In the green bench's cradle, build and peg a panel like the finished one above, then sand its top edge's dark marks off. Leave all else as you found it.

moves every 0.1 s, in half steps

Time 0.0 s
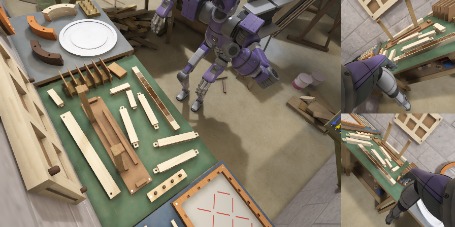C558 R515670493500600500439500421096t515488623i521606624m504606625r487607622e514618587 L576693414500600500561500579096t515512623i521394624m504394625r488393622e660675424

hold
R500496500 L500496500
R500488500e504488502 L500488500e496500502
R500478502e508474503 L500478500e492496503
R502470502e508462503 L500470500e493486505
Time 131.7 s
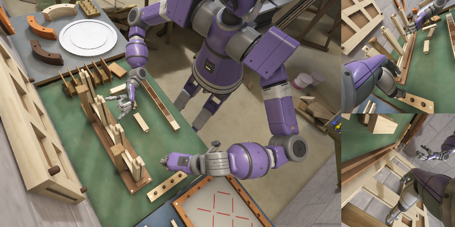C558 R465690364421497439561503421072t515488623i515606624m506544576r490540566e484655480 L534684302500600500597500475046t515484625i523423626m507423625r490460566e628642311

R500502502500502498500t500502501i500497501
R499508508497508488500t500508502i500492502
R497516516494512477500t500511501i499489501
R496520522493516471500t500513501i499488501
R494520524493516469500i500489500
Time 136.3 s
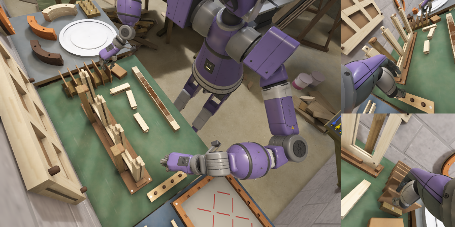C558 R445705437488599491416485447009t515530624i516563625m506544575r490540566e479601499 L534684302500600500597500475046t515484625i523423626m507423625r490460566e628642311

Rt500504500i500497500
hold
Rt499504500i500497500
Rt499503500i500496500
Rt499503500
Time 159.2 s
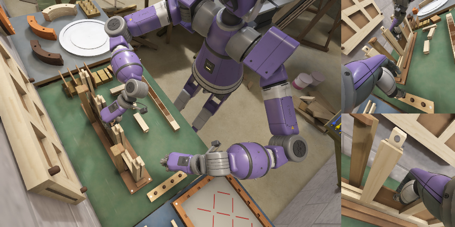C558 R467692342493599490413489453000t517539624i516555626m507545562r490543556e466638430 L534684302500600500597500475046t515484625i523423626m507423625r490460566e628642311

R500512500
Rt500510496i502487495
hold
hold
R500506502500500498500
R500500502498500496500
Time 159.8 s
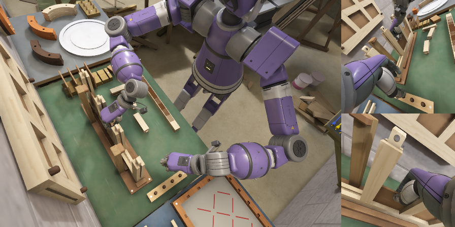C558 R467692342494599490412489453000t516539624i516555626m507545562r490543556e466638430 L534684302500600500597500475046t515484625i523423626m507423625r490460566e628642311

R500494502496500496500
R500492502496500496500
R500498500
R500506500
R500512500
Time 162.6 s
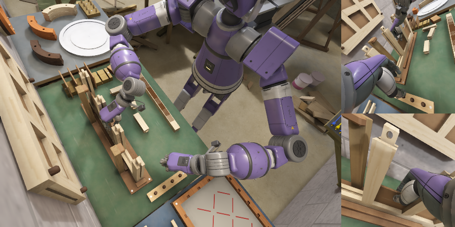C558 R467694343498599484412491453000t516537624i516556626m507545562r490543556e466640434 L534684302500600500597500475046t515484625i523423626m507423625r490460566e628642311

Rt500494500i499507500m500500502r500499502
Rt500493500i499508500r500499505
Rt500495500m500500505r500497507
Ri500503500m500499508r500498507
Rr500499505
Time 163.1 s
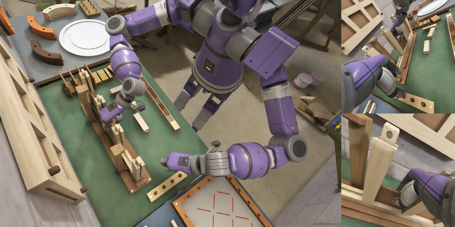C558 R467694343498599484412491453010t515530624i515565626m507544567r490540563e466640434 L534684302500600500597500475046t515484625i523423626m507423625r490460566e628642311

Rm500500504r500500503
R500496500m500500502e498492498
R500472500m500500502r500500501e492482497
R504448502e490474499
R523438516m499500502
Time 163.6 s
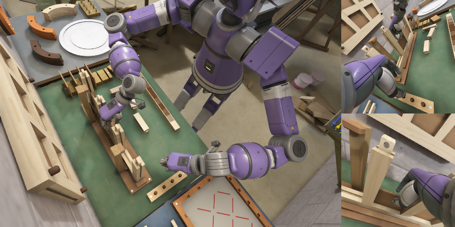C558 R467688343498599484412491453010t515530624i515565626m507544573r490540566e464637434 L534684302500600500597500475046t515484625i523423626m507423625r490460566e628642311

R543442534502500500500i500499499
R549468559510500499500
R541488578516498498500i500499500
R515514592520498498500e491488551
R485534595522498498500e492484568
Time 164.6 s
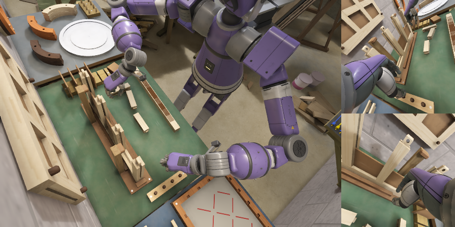C558 R463690385497600502413498452009t515530624i516564626m506544574r490540566e464627468 L534684302500600500597500475046t515484625i523423626m507423625r490460566e628642311

R434514586495500506500
R430508584493498505500
R426504583493498505500
R426504581
R424502579496498502500
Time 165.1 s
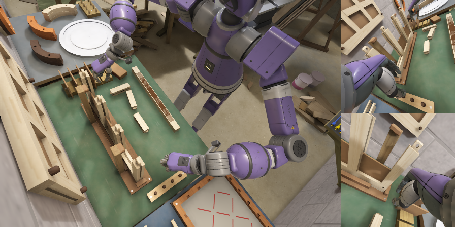C558 R444692407493600497413493451009t515530624i516564626m506544574r490540566e473616491 L534684302500600500597500475046t515484625i523423626m507423625r490460566e628642311

R422502579496496500500
R425506571498494498500
R443518551
R463528531500498500500
R483522512
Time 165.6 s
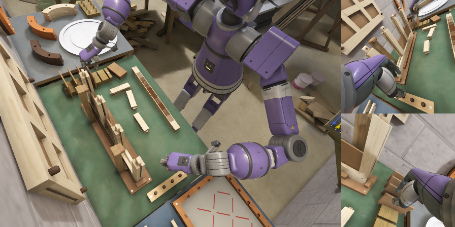C558 R427696424494600496415493448009t515530624i516564626m506544574r490540566e478611497 L534684302500600500597500475046t515484625i523423626m507423625r490460566e628642311

R494506501
hold
R500500500
R500504500
R500518500
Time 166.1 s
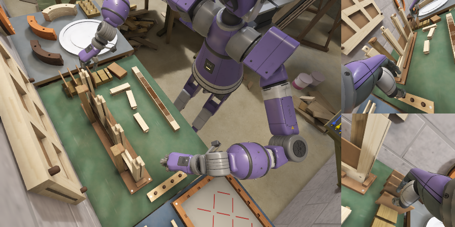C558 R426697424494600496415492448009t515530624i516564626m506544574r490540566e477611497 L534684302500600500597500475046t515484625i523423626m507423625r490460566e628642311

R498532500500498500500
R498538500
R498532498
R498520498
hold
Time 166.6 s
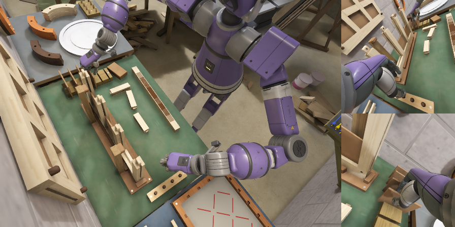C558 R426705424494600495416492447009t515530624i516564626m506544574r490540566e475615494 L534684302500600500597500475046t515484625i523423626m507423625r490460566e628642311

hold
Rt500502500i500497500
Rt499505500i500494500
hold
Rt500504500i501494500
Rt500504500i501494500
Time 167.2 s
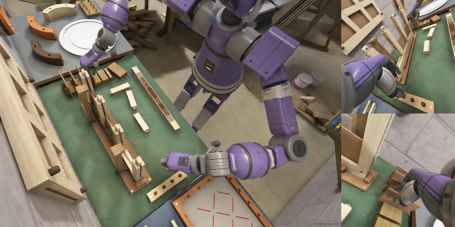C558 R426705424494600496416492447001t515534624i516558626m506544574r490540566e475615494 L534684302500600500597500475046t515484625i523423626m507423625r490460566e628642311

Rt500504500i501494500
Rt500504500i500495499
Rt501504499i501494498
Rt501512496i502487495m501500498r500500498
Rt502520492i504480491m501500497r500500497
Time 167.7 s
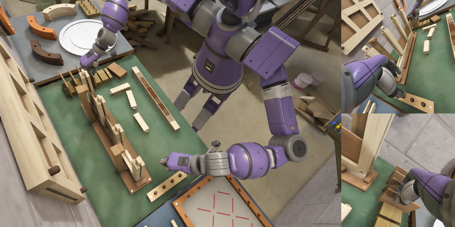C558 R426705424494600496416492447000t515537625i516553626m506544574r490540565e475615494 L534684302500600500597500475046t515484625i523423626m507423625r490460566e628642311

Rt502523490i504478489
Ri505477489m500500497r500500497
Rt503522491m500500497r500500497
Rm500500497
Rm500500497r500500497
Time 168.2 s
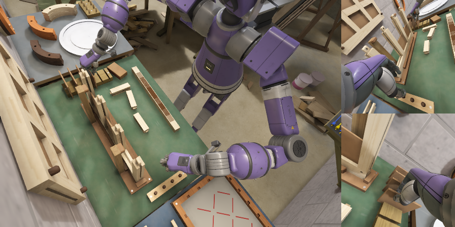C558 R426705424494600496416492447000t515538624i516553625m507544569r490541561e475615494 L534684302500600500597500475046t515484625i523423626m507423625r490460566e628642311

R502496500
R500474500m500500497r500501497
R500448500
R509430491m500500497r500501498
R518426480502498498500
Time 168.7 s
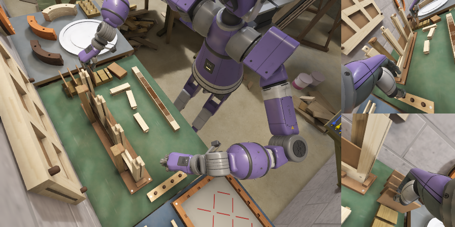C558 R426695423494600495416492447000t515538624i516553625m507544565r490542557e478611497 L534684302500600500597500475046t515484625i523423626m507423625r490460566e628642311

R530422463504496498500
R539420447504494498500m500501498r500501499
R544422442504494498500
R546424440504494498500
R546426436504494498500
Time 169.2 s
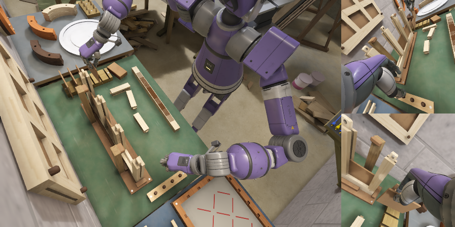C558 R437674410495600499418495443000t515538624i516553625m507545562r490543556e477609496 L534684302500600500597500475046t515484625i523423626m507423625r490460566e628642311

R546428434504494498500
R546430434502494498500
R546430434502494496500e463506444
R544430434500494496500
R541426431498492498500
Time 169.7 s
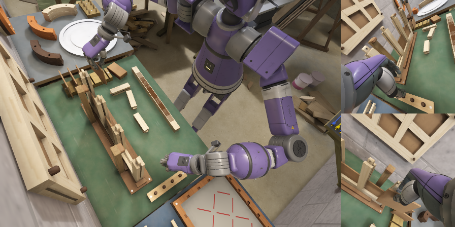C558 R449655392497600501421498438000t515538624i516553625m507545562r490543556e468612483 L534684302500600500597500475046t515484625i523423626m507423625r490460566e628642311

R541430431498492498500
R537428431496492496500
R533428429494492495500
R529430428490492495500
R527430428486492495500e484478432
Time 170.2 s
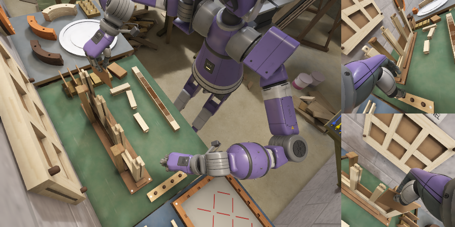C558 R459636373500600496426497433000t515538624i516553625m507545562r490543556e460610463 L534684302500600500597500475046t515484625i523423626m507423625r490460566e628642311

R523430426484492495500e488476433
R522436420484494495500e491482429
R520446416482496494500e495488427
R525458408484500497500e500486420
R531472406488502497500
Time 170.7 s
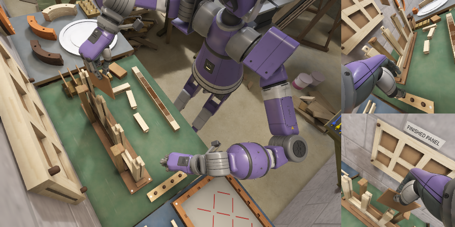C558 R465620351506598482429491430000t515538624i516553625m507545562r490543556e458605443 L534684302500600500597500475046t515484625i523423626m507423625r490460566e628642311

R541486403494506499500
R547500404500510504500
R555512407505514507500
R559520409509514507500e543478386
R561524411511516507500e555478387
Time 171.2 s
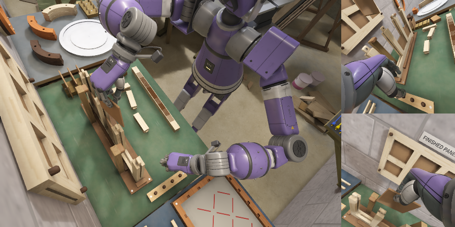C558 R478620325502599484423491437000t515538624i516553625m507545562r490543556e465601413 L534684302500600500597500475046t515484625i523423626m507423625r490460566e628642311

R558528419513516507500e562484395
R551528432511512507500
R539528447510510505500
R530528461508508505500
R523528472506506505500
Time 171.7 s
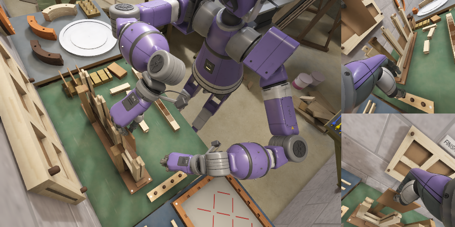C558 R490628309495600495416493445000t515538624i516553625m507545562r490543556e481599391 L534684302500600500597500475046t515484625i523423626m507423625r490460566e628642311

R511518485
hold
hold
hold
hold
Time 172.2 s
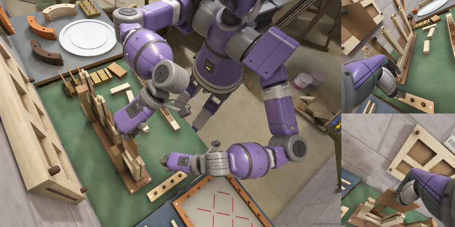C558 R492630307494600496416493446000t515538624i516553625m507545562r490543556e483600389 L534684302500600500597500475046t515484625i523423626m507423625r490460566e628642311

hold
R502512498504504502500
R502524498508508505500
R502528498506506505500
R500526498
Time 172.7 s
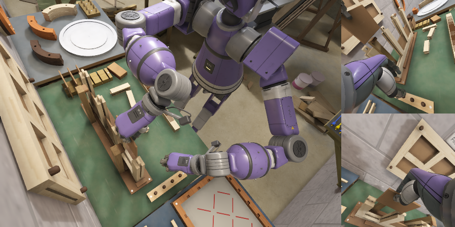C558 R492635307491600499414492449000t515538624i516553625m507545562r490543556e485601387 L534684302500600500597500475046t515484625i523423626m507423625r490460566e628642311

R500524500t504523490i504478490
R500520502
R500520500
R500522500
R500520500
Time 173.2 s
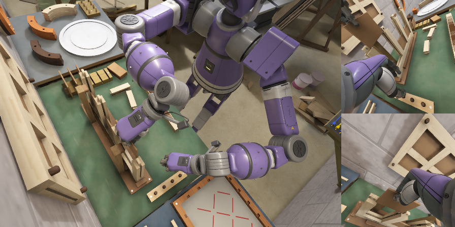C558 R492641307491600499414492449000t515539624i517553626m507545562r490543556e484605387 L534684302500600500597500475046t515484625i523423626m507423625r490460566e628642311

R500520500e498504502
R500516500
hold
hold
hold
hold
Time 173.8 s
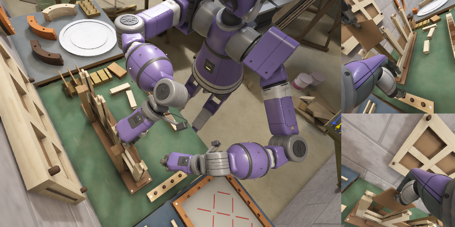C558 R492643307491600499414492449000t515539624i517553626m507545562r490543556e484605387 L534684302500600500597500475046t515484625i523423626m507423625r490460566e628642311

R502494500
R502484500
R500478500
R500478500
R500486500t505521491i504476489
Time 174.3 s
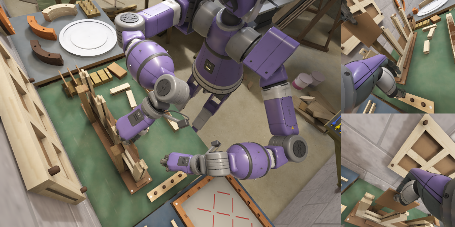C558 R492639307492600499414492449000t515539624i517553626m507545562r490543556e484603387 L534684302500600500597500475046t515484625i523423626m507423625r490460566e628642311

R500494500
hold
hold
hold
R504502496501500506500
R511502491503500512500
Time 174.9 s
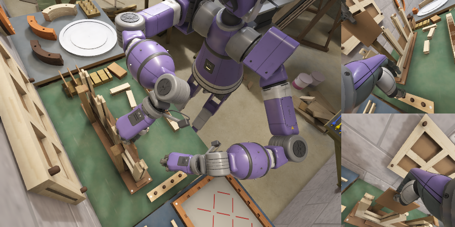C558 R492638307490599500414491449000t515538624i516553626m507545562r490543556e485603387 L534684302500600500597500475046t515484625i523423626m507423625r490460566e628642311

R515504489503500514500
R513504491501500512500
R507502495501500508500
hold
hold
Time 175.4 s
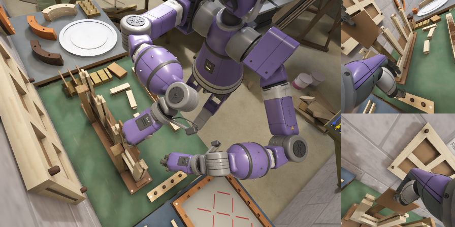C558 R494639305481598501415484449000t515538624i516553626m507545562r490543556e489602383 L534684302500600500597500475046t515484625i523423626m507423625r490460566e628642311

hold
hold
R500506500500498500500
R500512502500496500500
R500518502
R498520500500498498500
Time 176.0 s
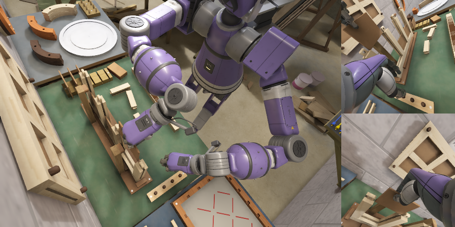C558 R494642305481598501416484447000t515538624i516553626m507545562r490543556e488604384 L534684302500600500597500475046t515484625i523423626m507423625r490460566e628642311

R500514500
R500504500500500500500
hold
hold
hold
R500528502498500504500t504519493i504480491r500501500
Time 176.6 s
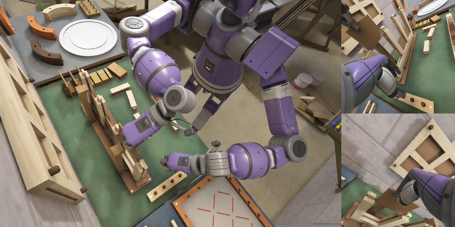C558 R494643305482598501416485447000t515538624i516553626m507545562r490543556e488605384 L534684302500600500597500475046t515484625i523423626m507423625r490460566e628642311

R500558504495500508500t503517494i503482493e496526504
R502574504489500515500t503515495i503484494e495536506
R502574504480498522500t503514495i502485494e495542508
R503578506478496524500e495548508
R503578506478496520500t503513495i500486494e499550506
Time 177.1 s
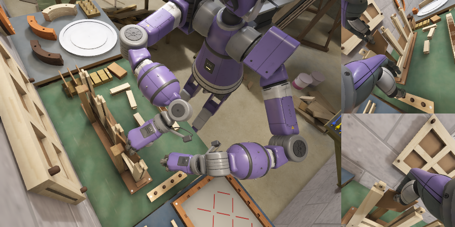C558 R494661306467593488421465449000t514538624i517553626m507545562r490544556e486615386 L534684302500600500597500475046t515484625i523423626m507423625r490460566e628642311

R501578506483498512500t504512496i501487495e504548504
R498578504t505512496e508546503
R498576502498502502500e512542499
R498570500i502487495e514538499
R500556500e514530499
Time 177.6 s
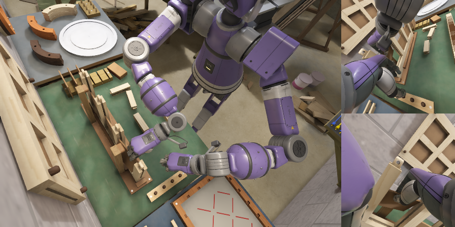C558 R493682306461590481423457452000t514538624i516553626m507545562r490544556e489627386 L534684302500600500597500475046t515484625i523423626m507423625r490460566e628642311

R500542500502500502500
R502538500e514530501
R500534500502500500500e511538507
R502530500e509536507
R502526500500500500500e508528505
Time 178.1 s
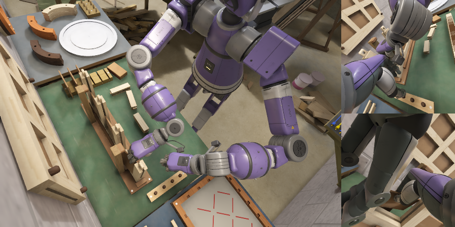C558 R493691306460590482424457452000t513538624i516554626m507545562r490544556e492635387 L534684302500600500597500475046t515484625i523423626m507423625r490460566e628642311

R502520500t507511497e506518503
hold
Rt507508498
hold
R498510500
R498502500498500496500
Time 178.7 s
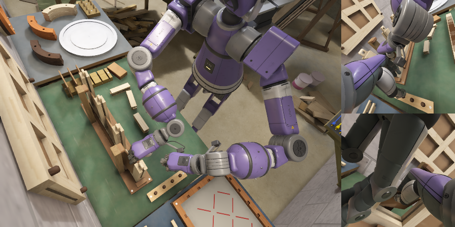C558 R493692306460590482424456452000t514540623i516555626m507545562r490544556e492637387 L534684302500600500597500475046t515484625i523423626m507423625r490460566e628642311

R498494502495500493500
R498500500494500495500
R500508500
R502514500
R500518500
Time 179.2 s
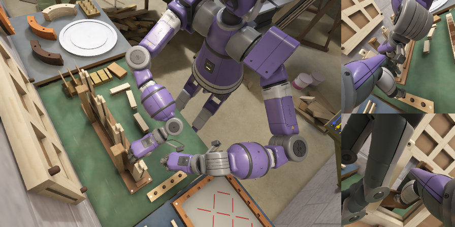C558 R493692306462590478423456454000t514539624i516554626m507545562r490544556e491637389 L534684302500600500597500475046t515484625i523423626m507423625r490460566e628642311

R500518500
hold
hold
hold
R498504500500500498500
R498498500498500496500
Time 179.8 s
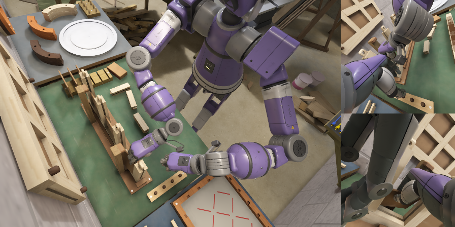C558 R493693306463590478423457454000t515539624i516555626m507545562r490544556e491638389 L534684302500600500597500475046t515484625i523423626m507423625r490460566e628642311

R498492500496500496500
R498490502494502495500
R500494500
R500504500
R500512500
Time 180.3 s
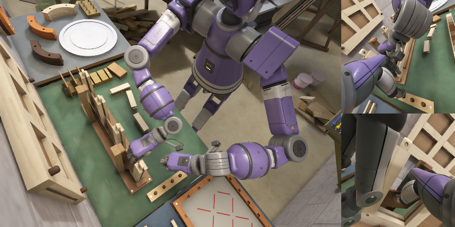C558 R493692306465590476421458456000t515538624i516554626m507545562r490544556e490638390 L534684302500600500597500475046t515484625i523423626m507423625r490460566e628642311

R500514500
hold
hold
hold
R500500500t506516494i503480492m500500501
R500492500t507521491i505476489
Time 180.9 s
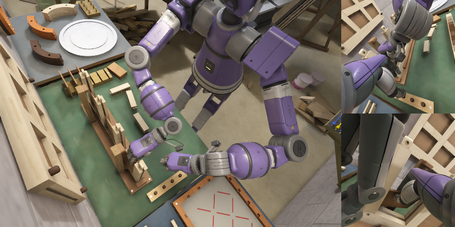C558 R493693307465590476421457456000t515538624i517554626m507545562r490544556e490638390 L534684302500600500597500475046t515484625i523423626m507423625r490460566e628642311

R502484498i504475488
R504478496t506522491i502475488e494482495
R502478498i504476489
R500478500
R500478500
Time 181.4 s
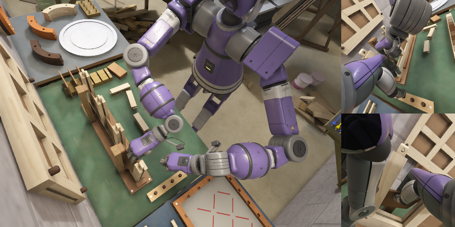C558 R493688306465590476421458455000t515538624i516553626m507545563r490544556e489635389 L534684302500600500597500475046t515484625i523423626m507423625r490460566e628642311

R502478500
R502480498
R500482500
R500488500
R500494500
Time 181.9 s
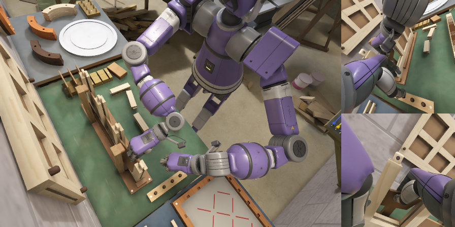C558 R494683306465590476421458455000t515538624i516553626m507545563r490544556e488633389 L534684302500600500597500475046t515484625i523423626m507423625r490460566e628642311

hold
R502500500498500500500
R500500500
hold
R500500500
hold
R500498500
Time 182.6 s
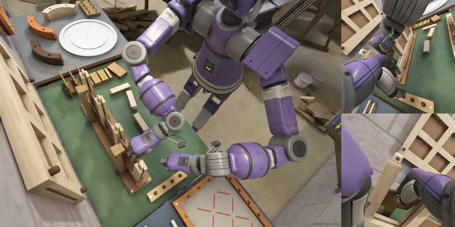C558 R494683306465590475421457456000t515538624i516553626m507545563r490544556e487633389 L534684302500600500597500475046t515484625i523423626m507423625r490460566e628642311

R500490500504500502500
R502480498506500505500
R504474496506500505500
R504474498506498503500
R502474498506498503500e499478494
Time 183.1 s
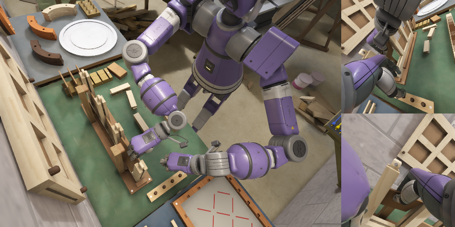C558 R494678306463590479423457453000t516538624i516553626m507545563r490544556e488630388 L534684302500600500597500475046t515484625i523423626m507423625r490460566e628642311

R502474498e501478492
R502472498504500502500
R502472498
R502470498
R502470498502500498500
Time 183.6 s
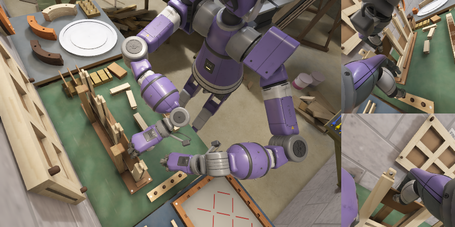C558 R494670305461590481424457452000t517538624i516552626m507545563r490544556e487626387 L534684302500600500597500475046t515484625i523423626m507423625r490460566e628642311

R502470500504500496500
R500470500505500494500t504523490i505477489m500500499
R500472498507500493500
R498470498509502493500t500523490
R498470498511502493500e503474494
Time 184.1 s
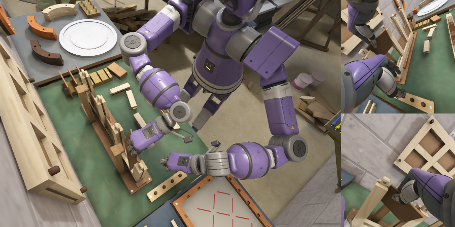C558 R495662305466593486421464450000t519538624i516552626m507545562r490544556e487621386 L534684302500600500597500475046t515484625i523423626m507423625r490460566e628642311

R500472498511500493500e501474494
R502484500
Rt500522491
R498498500
hold
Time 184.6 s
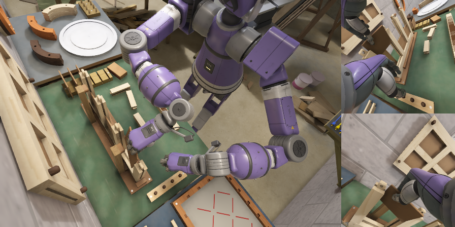C558 R495659305469595491420469448000t519538624i516553626m507545562r490544556e487618385 L534684302500600500597500475046t515484625i523423626m507423625r490460566e628642311

Rt499522491
hold
hold
R502482500505502494500
R502464500509502489500
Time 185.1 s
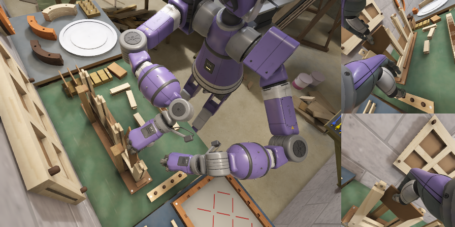C558 R495658305471595492419471448000t518538624i516553626m507545562r490544556e487617385 L534684302500600500597500475046t515484625i523423626m507423625r490460566e628642311

R502456500511502487500t498522491i505476489
R502456500511502487500
R502452502509500491500
R504446504
R504442504502500498500e500462500
